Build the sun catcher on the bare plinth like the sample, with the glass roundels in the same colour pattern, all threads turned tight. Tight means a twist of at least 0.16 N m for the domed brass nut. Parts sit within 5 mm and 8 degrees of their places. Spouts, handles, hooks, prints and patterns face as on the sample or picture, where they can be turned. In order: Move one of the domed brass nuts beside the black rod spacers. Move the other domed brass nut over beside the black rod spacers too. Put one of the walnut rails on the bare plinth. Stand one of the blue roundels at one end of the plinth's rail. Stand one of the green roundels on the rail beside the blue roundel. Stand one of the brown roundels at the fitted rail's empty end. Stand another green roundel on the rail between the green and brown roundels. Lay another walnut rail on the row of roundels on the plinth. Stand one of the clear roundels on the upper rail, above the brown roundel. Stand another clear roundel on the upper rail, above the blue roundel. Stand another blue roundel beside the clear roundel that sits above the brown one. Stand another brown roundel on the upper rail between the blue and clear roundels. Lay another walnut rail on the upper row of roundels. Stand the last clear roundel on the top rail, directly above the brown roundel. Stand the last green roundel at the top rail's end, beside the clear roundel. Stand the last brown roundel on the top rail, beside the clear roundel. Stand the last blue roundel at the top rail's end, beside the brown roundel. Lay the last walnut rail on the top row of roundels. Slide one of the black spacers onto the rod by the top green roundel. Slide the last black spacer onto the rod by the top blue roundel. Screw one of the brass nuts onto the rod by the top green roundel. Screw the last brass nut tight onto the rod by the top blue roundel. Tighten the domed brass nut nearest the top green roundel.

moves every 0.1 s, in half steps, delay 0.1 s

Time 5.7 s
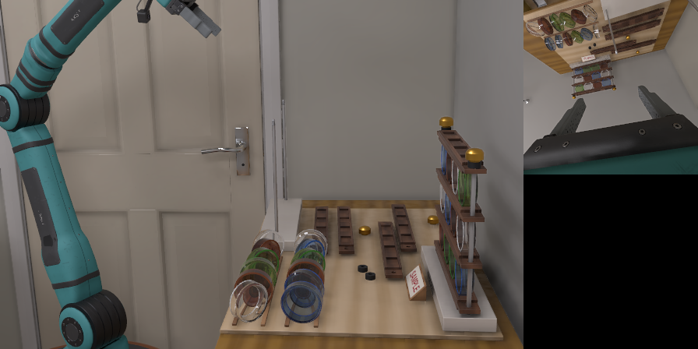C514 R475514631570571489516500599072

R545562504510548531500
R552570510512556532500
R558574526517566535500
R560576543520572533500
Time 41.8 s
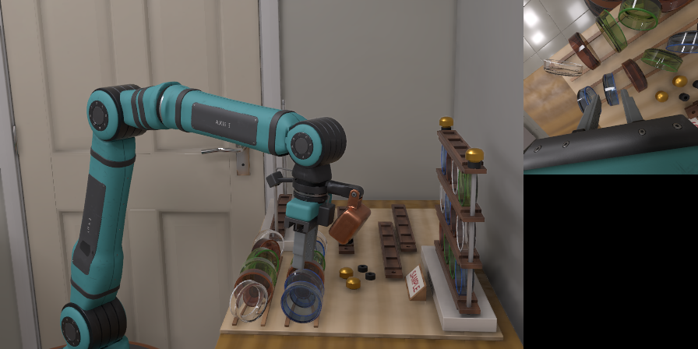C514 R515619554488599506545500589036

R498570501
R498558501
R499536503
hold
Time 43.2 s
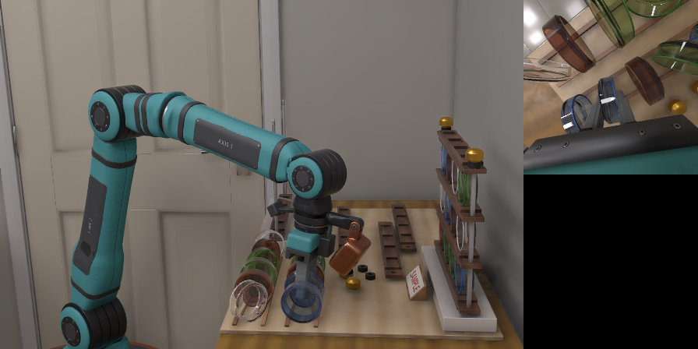C514 R516631554488599506545500589022

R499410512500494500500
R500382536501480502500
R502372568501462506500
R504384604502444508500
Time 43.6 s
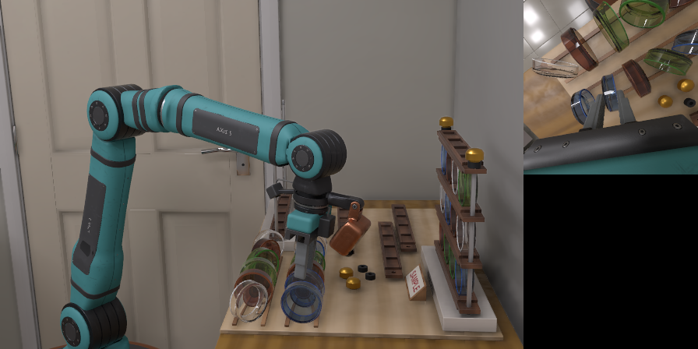C514 R516618557487599506539500592022

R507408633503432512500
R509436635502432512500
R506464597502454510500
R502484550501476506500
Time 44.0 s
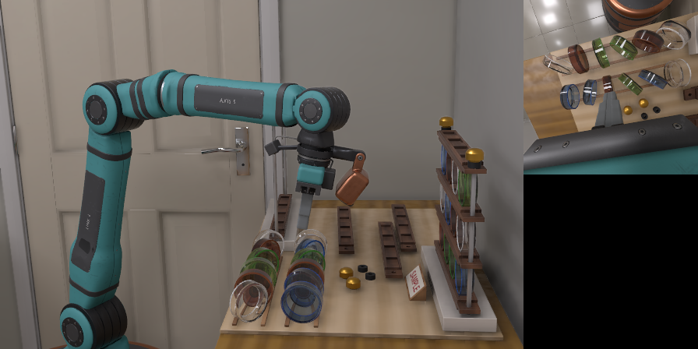C514 R517603576480598500504501600000

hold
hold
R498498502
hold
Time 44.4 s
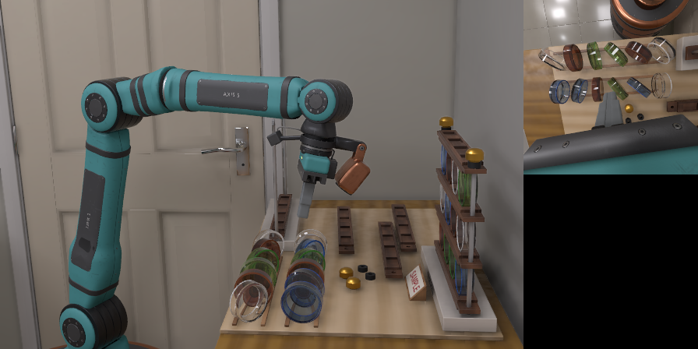C514 R517602580478598499498500600000

R498498502500500500536
R498502492500504498500
R496508478500512498500
R495524450500530494500
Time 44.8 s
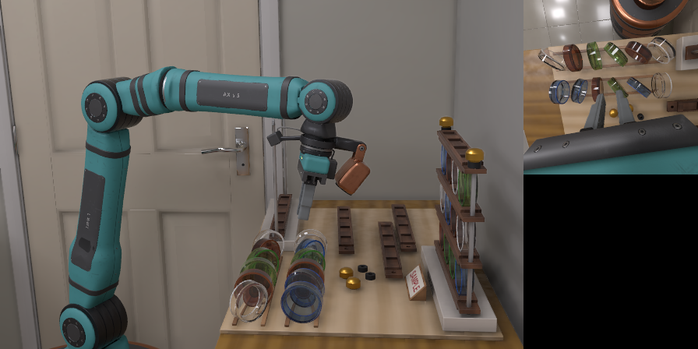C514 R517603579479598500500500600036

R494540420500546492500
R492550396498558490500
R491552382497562488500
R492548400496552491500
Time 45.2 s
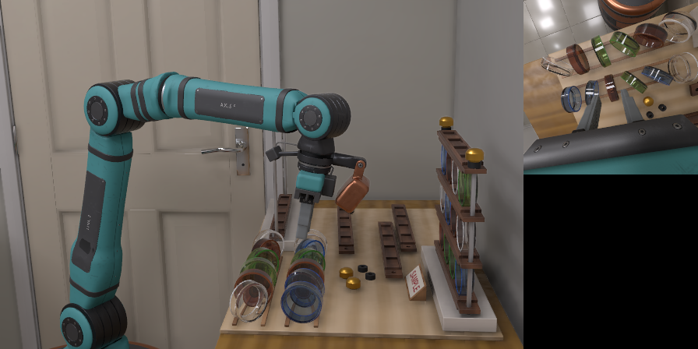C514 R516610564484599505528500596036

R492540431498534492500
R495528465499518496500
R499514487
hold
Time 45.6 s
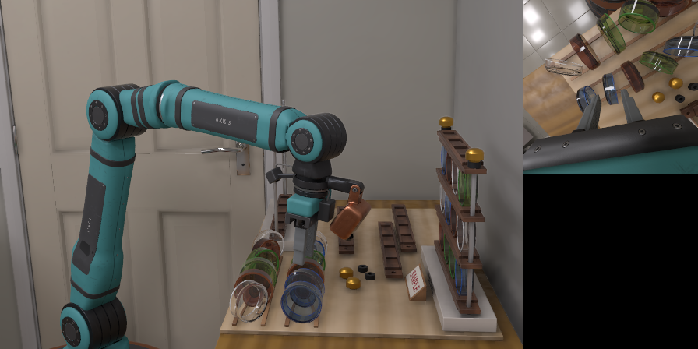C514 R516616555488599506543499590036

hold
hold
R497514504
R497532504
R499556503
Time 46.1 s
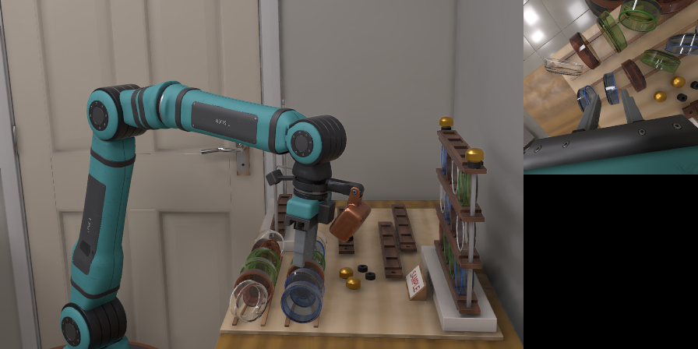C514 R516617554488599506543500590036

R499570503
R499568503498500501500
R499556503
R499534503
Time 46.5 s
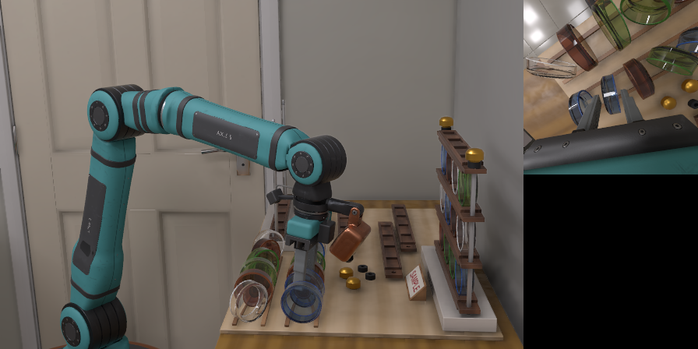C514 R516628554488599506543500590036

R499516503
hold
hold
hold
